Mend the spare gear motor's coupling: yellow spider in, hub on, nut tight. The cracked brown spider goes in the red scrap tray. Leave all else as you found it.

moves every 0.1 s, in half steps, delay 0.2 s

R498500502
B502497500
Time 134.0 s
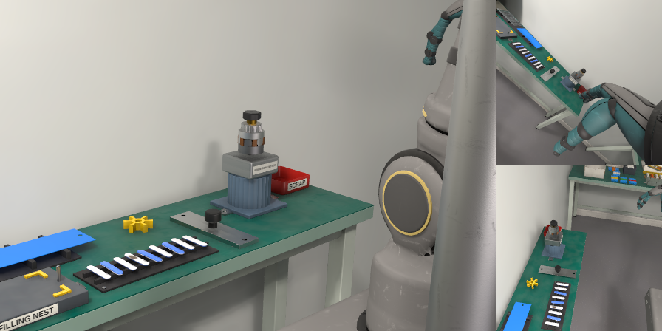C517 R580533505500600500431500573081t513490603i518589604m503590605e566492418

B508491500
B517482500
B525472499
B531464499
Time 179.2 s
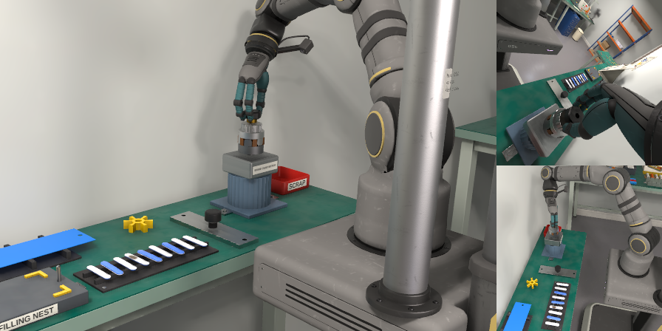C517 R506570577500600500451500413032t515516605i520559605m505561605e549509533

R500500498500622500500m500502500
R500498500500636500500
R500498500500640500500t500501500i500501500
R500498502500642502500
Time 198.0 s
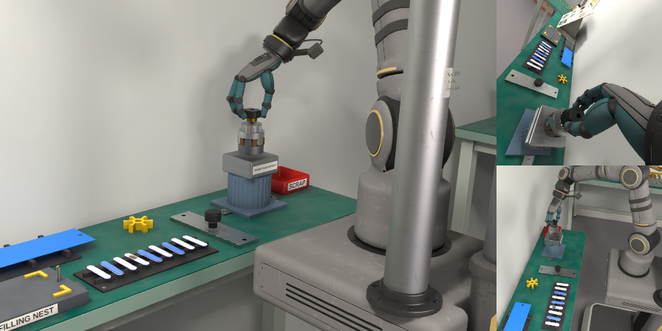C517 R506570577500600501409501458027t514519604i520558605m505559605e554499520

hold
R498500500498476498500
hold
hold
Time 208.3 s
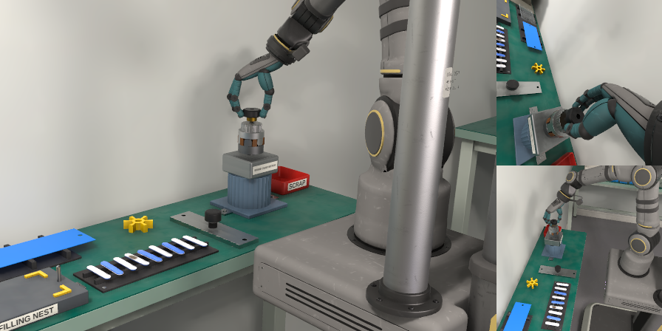C517 R506569577501600501400501508029t513517604i520557605m505560605e556494507

R502500502498372500500t501516496i499493498m500493497
R502500502498378500500t501517496m500492497
R500500502498414500500t501519495i499492498m499491497
hold
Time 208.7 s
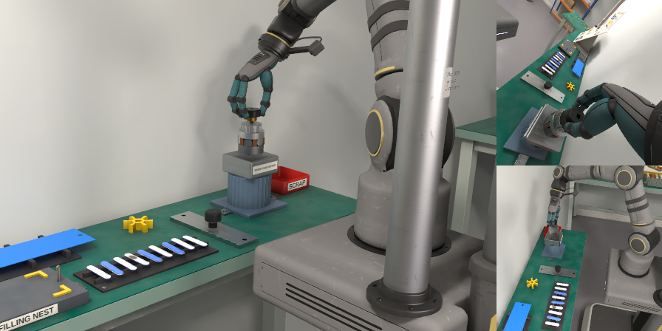C517 R506569577500600501416501446028t513518604i520557605m505559605e553501523

R500500500500484500500t500519495
Rm500491497
R498500500
hold
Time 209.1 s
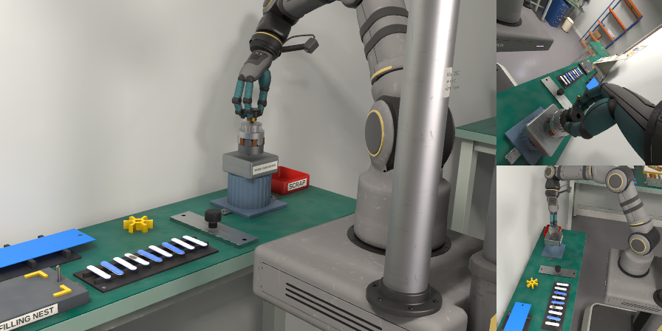C517 R506569577500600500441500419027t514519604i520557605m505559605e550506530

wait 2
R498496500
R498490500
R498486500
R498486500
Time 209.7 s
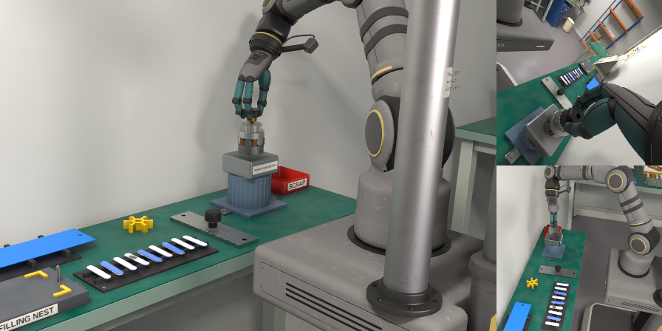C517 R506569577500600500442500419027t514518604i520557605m505559605e550506530

R500486500
R500486500
R500484500
R500486500
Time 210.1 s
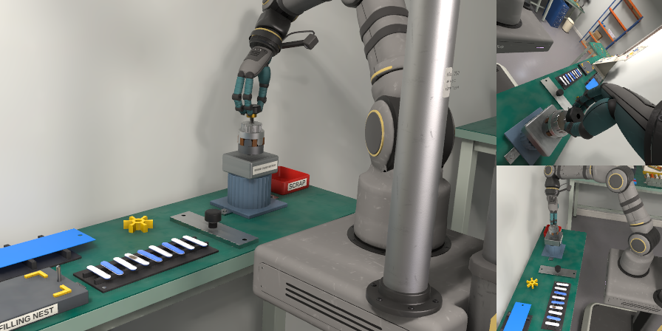C517 R506567577500600500442500419027t514518604i520557605m505559605e550506530

hold
hold
R500498502
hold
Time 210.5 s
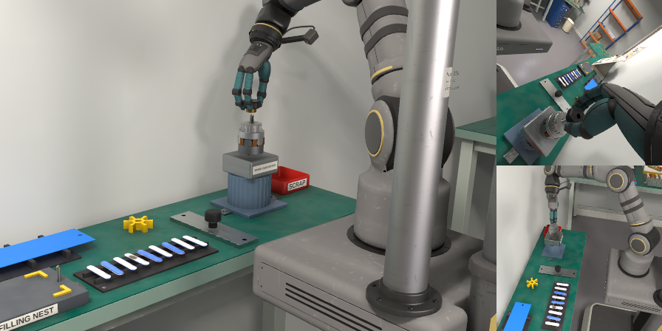C517 R506565577500600500442500419027t513518604i520557605m505559605e550506530

Rt499518495
hold
R510498494500504500500
R528496483500510500500
R553502467500520500500
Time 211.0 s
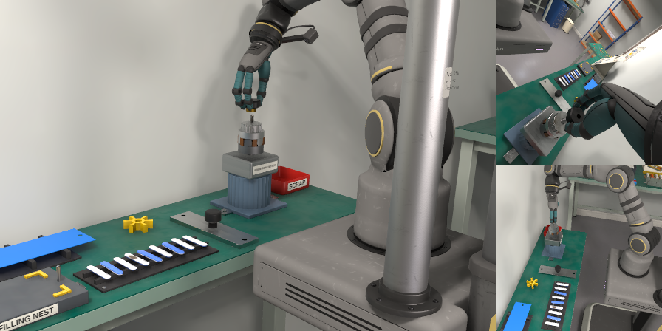C517 R506565577500600500442500419027t512519604i520557605m505559605e550506530

R579516452500530500500
R591540446500536500500
R587568448498540500500
R573594457498542500500t502518495
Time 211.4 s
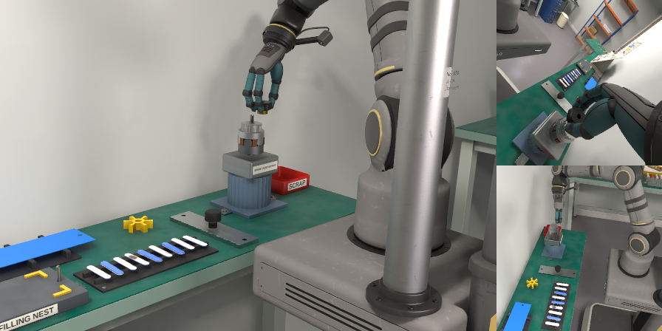C517 R513566573500600501434500425027t511519604i520557605m505560605e554500523

R555614467498542498500
R540624475500542498500
R528628483500542498500
R518622490500540500500
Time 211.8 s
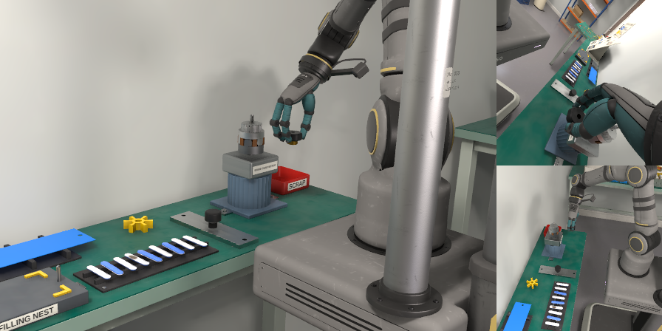C517 R527580565500600500418500443027t512519604i520557605m505560605e559496515

R512612494500536500500
R506592496500528500500
R502568498502520498500
R500548500502512498500
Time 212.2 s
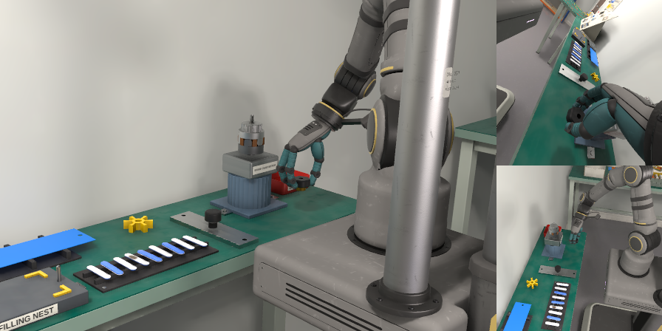C517 R530601563500600500407500464027t512519604i520557605m505560605e560499521

R500536500
R500524500500502500500
R500514500
hold
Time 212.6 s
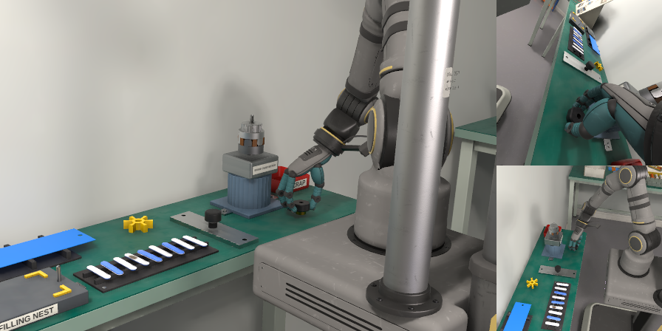C517 R531611563501600500404501473027t512519604i520557605m505560605e561502526

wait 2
Rt501509498i500496499m500495499
Rt499500500i500499500m500499500
Rt500499500i500501500m500501500
R500498500t500499500i500502500m500502500
R500482500t500499500i500503500m500502500
R500458500500504500500t500498500i500503500m500503500
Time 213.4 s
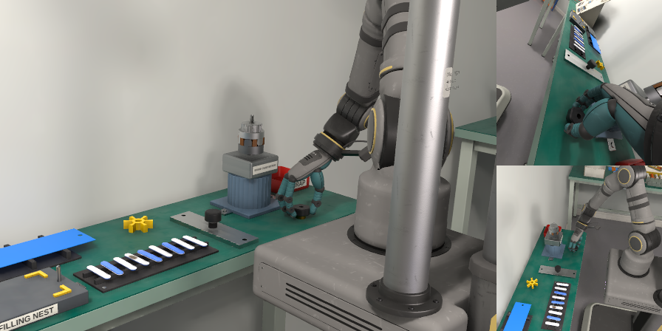C517 R531613562500600500404500473030t512517604i520558605m505560605e561503527

R498426502500510500500t500492500i500509500m500508500
R496400502500518500500t500491500i500511500m500509500
R492384504500524500500
R490378506500526500500
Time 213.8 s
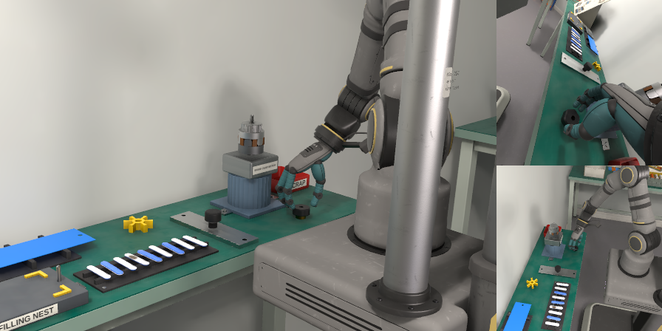C517 R531607562500600500403500475036t512514604i520562605m505565605e561500523

R484376510498528500500
R476376514498528502500
R462382523498528502500
R447392531500528502500
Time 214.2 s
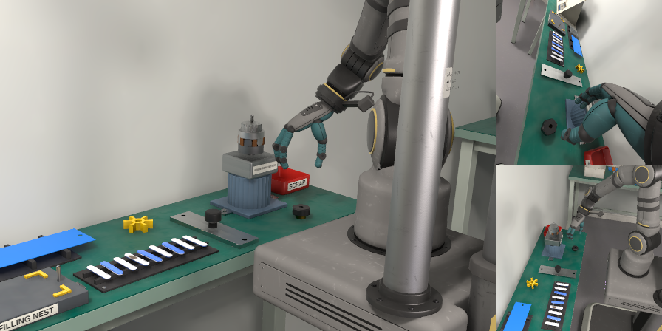C517 R530590563501600501401501487051t512507604i520571605m505571605e560493507

R427414541500528500500
R411442550500526500500
R407480554500526500500
R413512552500524502500
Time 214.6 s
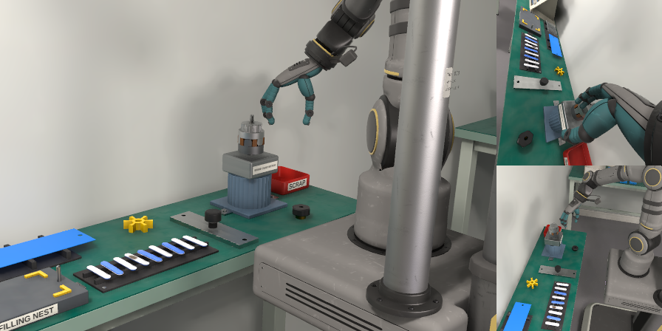C517 R521568568500600500400500506051t512507604i520571605m505571605e559491498

R439540537500522502500
R464554521500516502500
R484552508502510500500
R494542504
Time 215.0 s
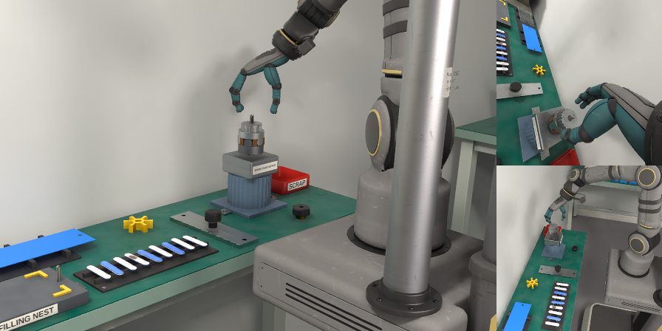C517 R507568576500600499402501520051t512507604i520571605m505571605e557493505

R498526502
hold
hold
hold
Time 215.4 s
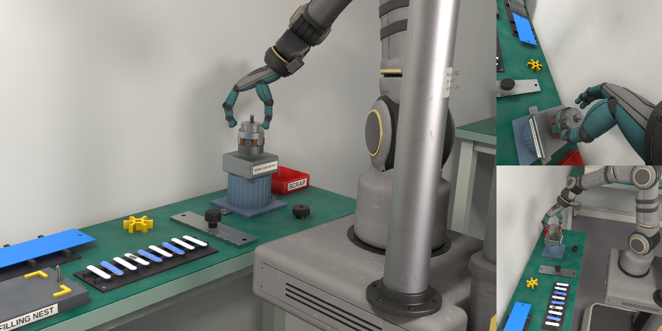C517 R505575577500600500403500524051t512507604i520571605m505571605e556494508

hold
R504500502t501503500i500499500m500499500
R506500504498500502500t501508500i500496500m500497500
Rt500503500i500498500m500498500
Rt500506500i500497500m500497500
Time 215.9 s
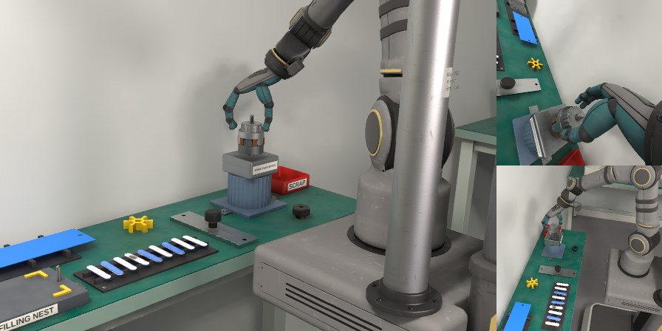C517 R505576577500600500403500524050t512508604i520571605m505571605e556494508

Rt500498500i500499500m500499500
hold
hold
Rt500504500i500495500m500495500
hold
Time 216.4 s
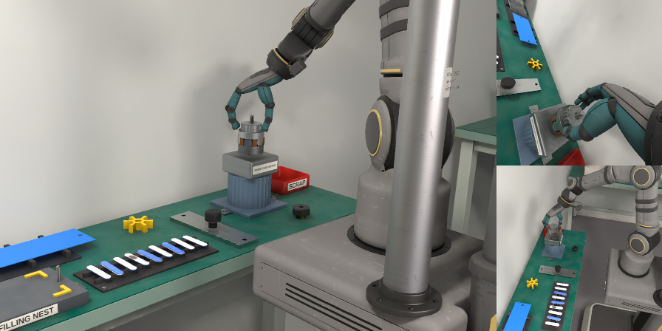C517 R506576577500600499403500524044t513511604i520568605m505568605e556494509

Rt500505500i500495500m500495500
Rt500499500i500495500m500495500
Ri500495500m500499500
Ri500495500
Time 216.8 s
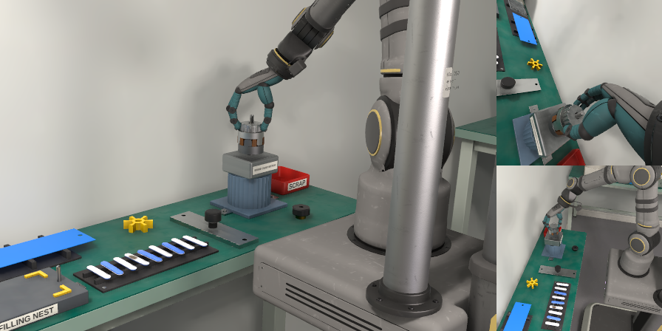C517 R506576577500600499403500524037t513514604i520563605m505564606e556494509

Ri500495500
Rt500509499i500497499m500495499
Rt501515498i499494498m500492498
Rt501512498i499495498m500494498
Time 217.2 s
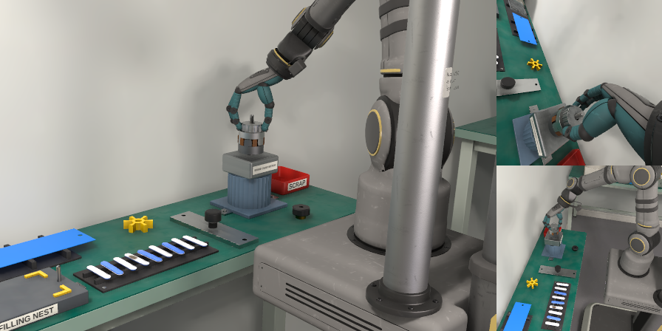C517 R505576577499600499403500524037t513512604i520559606m505563606e556494509

R500492500t501513498i499494499m500492498
R500480500t501515497i499493498m500491497
R500468500t501516497i499492498
R500462500t501517497i499490498m500492498
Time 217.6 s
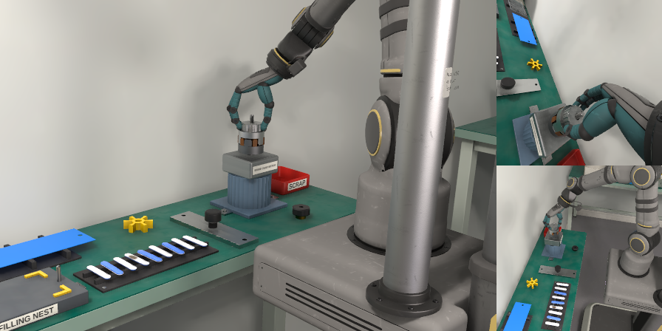C517 R505575577500600499403500524032t513515604i520559605m505561605e556494509

R500458502
R500458500t501520496i499489498m500491498
R500458502t502522495i498488497m500490497
R500458500t502525493i498487496m499489496
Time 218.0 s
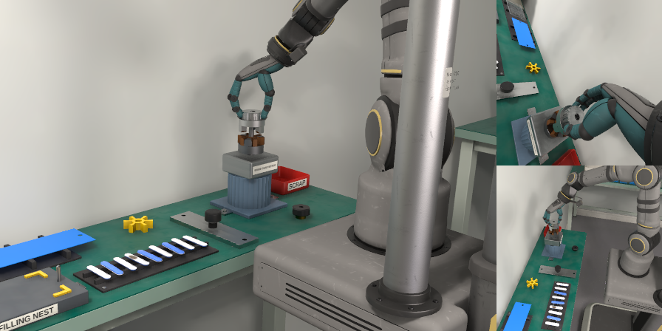C517 R506570577500600499403500524032t513515604i520558605m505560605e556493506

R500456502
R502452502
R520458508
R552472517
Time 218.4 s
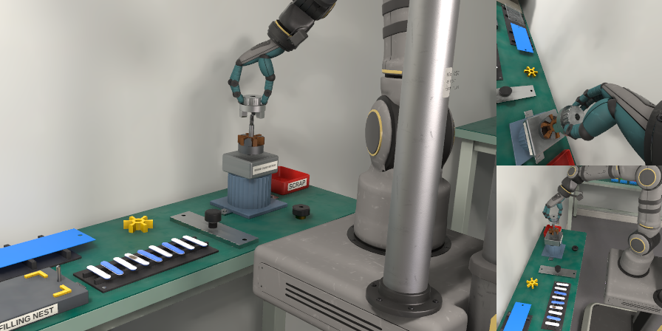C517 R506562577500600500403500524031t512515604i520558605m505560605e557493504

R583502526
R599536532
R603566532
R599584532
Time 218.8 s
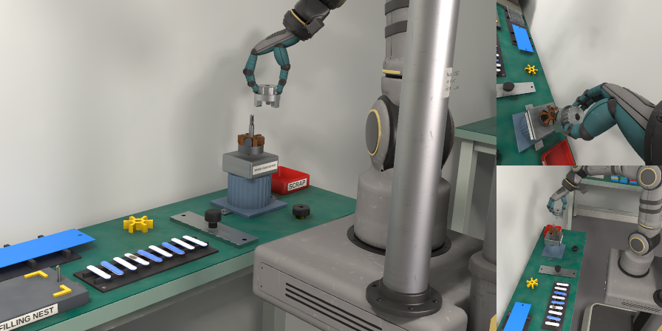C517 R515558580499600500403500524031t512516604i520558605m505560605e558492503

R593598528
R583606526
R568616521
R554622517
